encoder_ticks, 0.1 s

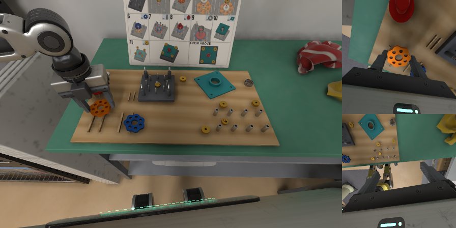R joints -3 120 35 105 -51 108 -148, 313 -344 333, 0 0 -100, 0 -100 0, 110. L joints 96 49 -101 116 91 -83 76, 390 177 54, 0 0 -100, 15 -99 0, 61. Torso joints 380. Base. Head -6 56. Camera 111 -7 390, 56 -6 -83, -11 -99 0
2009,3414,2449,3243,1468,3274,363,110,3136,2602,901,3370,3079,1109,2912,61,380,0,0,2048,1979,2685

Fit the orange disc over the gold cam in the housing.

2009,3415,2449,3243,1469,3274,363,110,3164,2502,916,3296,3124,1094,3064,51,380,0,0,2048,1978,2685
